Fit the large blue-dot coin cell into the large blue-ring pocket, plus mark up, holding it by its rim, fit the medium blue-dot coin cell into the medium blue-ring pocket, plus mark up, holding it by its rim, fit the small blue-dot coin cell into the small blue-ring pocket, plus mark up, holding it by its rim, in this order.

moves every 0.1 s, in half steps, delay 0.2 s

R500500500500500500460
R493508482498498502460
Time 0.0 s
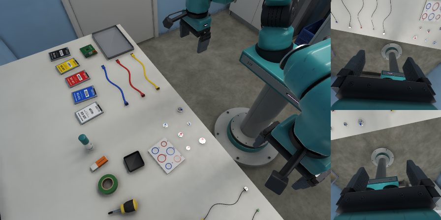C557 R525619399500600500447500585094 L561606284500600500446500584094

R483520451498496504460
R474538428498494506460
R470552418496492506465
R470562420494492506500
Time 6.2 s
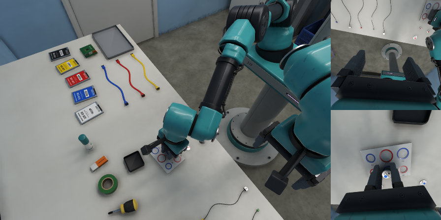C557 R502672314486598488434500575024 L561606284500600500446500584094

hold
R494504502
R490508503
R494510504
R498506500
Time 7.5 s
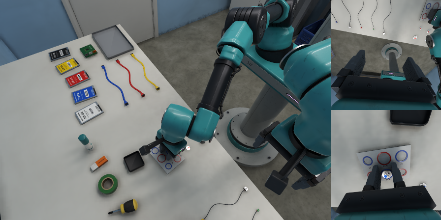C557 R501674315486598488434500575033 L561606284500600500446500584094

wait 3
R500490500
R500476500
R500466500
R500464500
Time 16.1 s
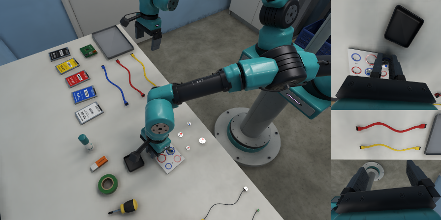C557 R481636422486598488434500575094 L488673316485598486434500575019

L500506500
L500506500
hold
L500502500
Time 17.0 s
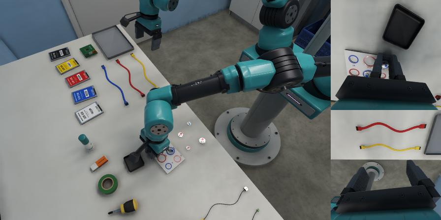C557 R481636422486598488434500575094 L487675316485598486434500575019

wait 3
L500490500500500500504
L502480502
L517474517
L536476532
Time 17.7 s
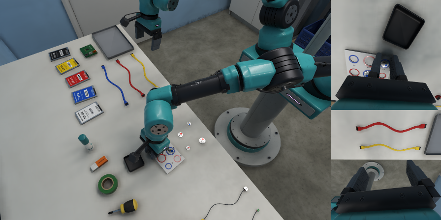C557 R481636422486598488434500575094 L487674316485598486434500575024

L554480545
L563488556
L567494558502500498500
L569498560
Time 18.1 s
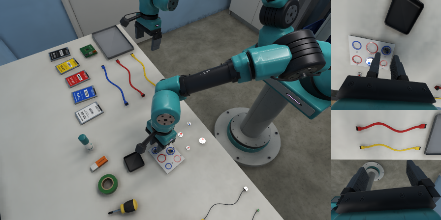C557 R481636422486598488434500575094 L494669322484598486434500575028

L569504560
L569506558
L559512551
L548516543502500498500
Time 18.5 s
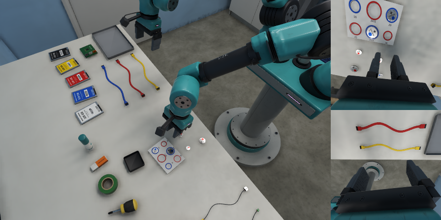C557 R481636422486598487434500575094 L509668336485598487434500575028

L531516526
L515514513
L506508506
L502504502
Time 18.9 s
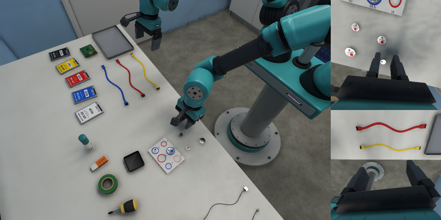C557 R481636422486598488434500575094 L519671345485598487433500575028

hold
hold
L502506496
L504514494
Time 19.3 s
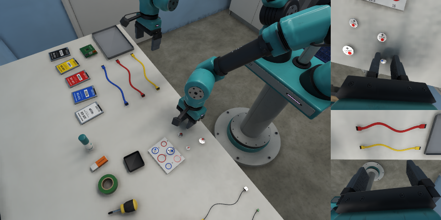C557 R481636422486598488434500575094 L520673346486598488433500575028

L502516496
L500512498
L500508498
L500506500
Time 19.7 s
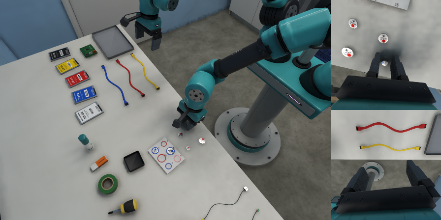C557 R481636422486598488434500575094 L521675345486598488433500575028

L500504500
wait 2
L500500500
L498498500
hold
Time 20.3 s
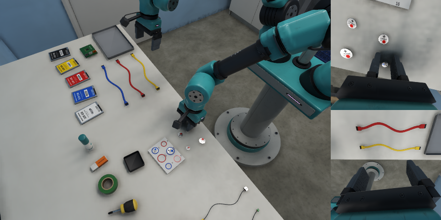C557 R481636422486598488434500575094 L521676345486598488433500575028

hold
hold
L500500500500500500482
hold
hold
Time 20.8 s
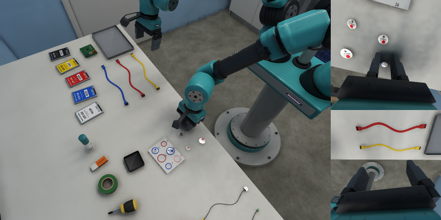C557 R481636422486598488434500575094 L520676345486598488433500575028

hold
hold
hold
L500500500500500500494
L500500500500500500504
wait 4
L500490500
L498478496
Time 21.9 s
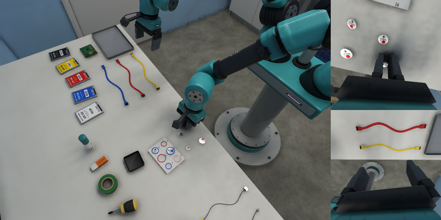C557 R481636422486598488434500575094 L520676345486598488433500575015

L489470477
L477470453
L466478432
L457486417
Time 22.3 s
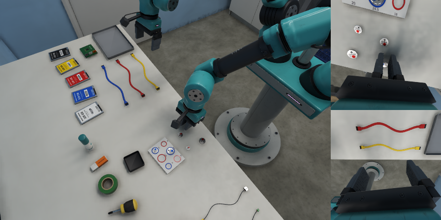C557 R481636422486598488434500575094 L519671341486598488433500575015

L455494413
L455496411
L455502411
L455508413
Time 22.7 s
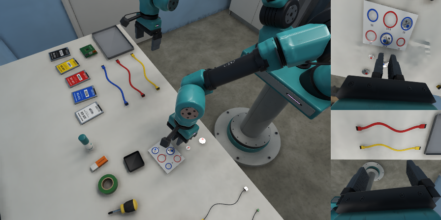C557 R481636422486598488434500575094 L510668323486598488433500575015

L460514424
L469516438
L480514461
L489512481
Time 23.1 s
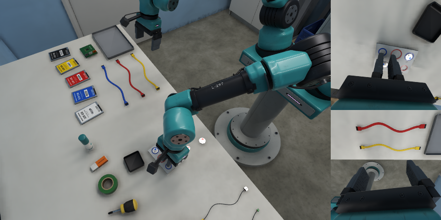C557 R481636422486598488434500575094 L501670305486598488434500575015

L494508494
L498506498
hold
hold
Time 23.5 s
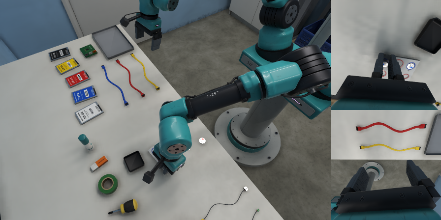C557 R481636422486598488434500575094 L499672301486598488433500575015

hold
L500504502
L500508502
L500508500
L500506500
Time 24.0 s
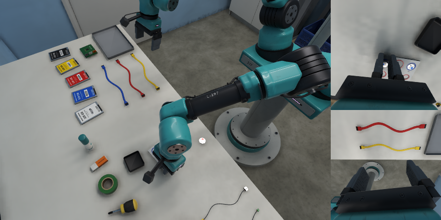C557 R481636422486598488434500575094 L499673301486598488433500575015

L500504500
L500504500
hold
hold
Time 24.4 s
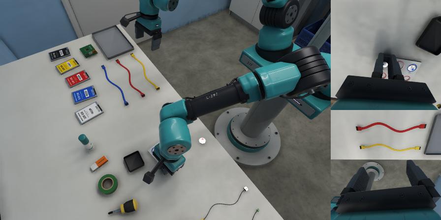C557 R481636422486598488434500575094 L499674301486598488433500575015

L500500500500500500510
L500500500500500500505
hold
hold
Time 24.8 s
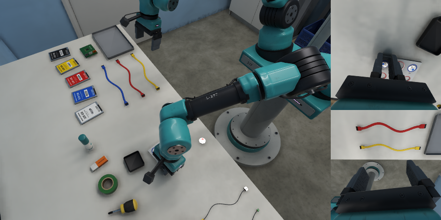C557 R481636422486598488434500575094 L499675301486598488433500575021

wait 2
L500490500
L500476500
L500466500
L500466500
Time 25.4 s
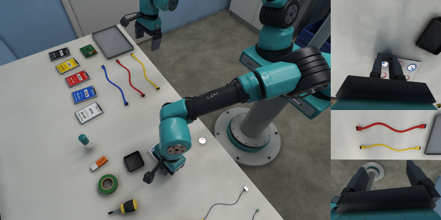C557 R481636422486598488434500575094 L499673301486598488433500575020

L500478500
hold
hold
L510470497500500500540
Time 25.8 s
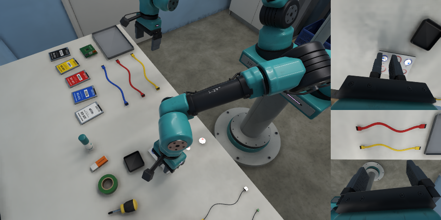C557 R481636422486598488434500575094 L499667301486598488434500575020

L525440491500500500540
L547430485500500500540
L565442480500500500540
L580448472500500500540
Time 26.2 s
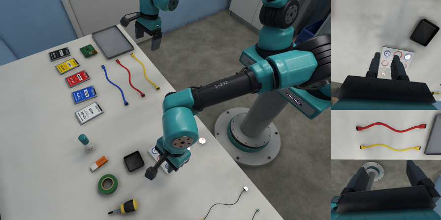C557 R481636422486598487434500575094 L503659300485598488434500575034

L588458473500500498540
L590468471500500498537
L590474471
L582482474
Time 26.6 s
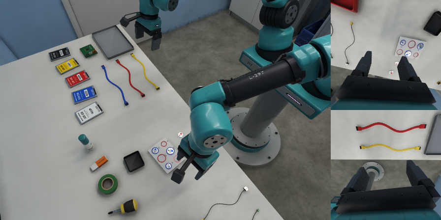C557 R481636422486598487434500575094 L521648295486598487434500575070

L569488480
L547496485
L527496491
L510498497
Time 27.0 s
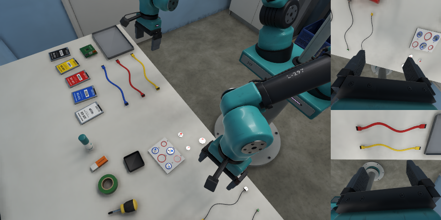C557 R481636422486598487434500575094 L538645290486598487434500575093

hold
hold
hold
hold
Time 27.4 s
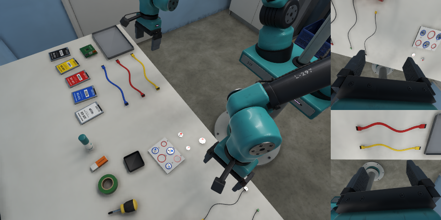C557 R481636422486598488434500575094 L540645289486598487434500575093

hold
hold
hold
hold
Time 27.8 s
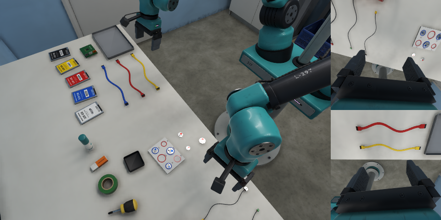C557 R481636422486598488434500575094 L540645289486598487434500575093

hold
hold
hold
hold
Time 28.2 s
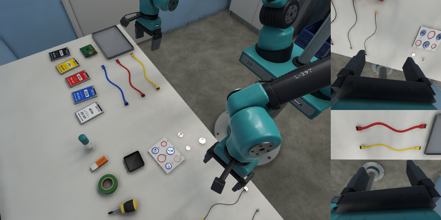C557 R481636422486598488434500575094 L540645289486598487434500575093

done
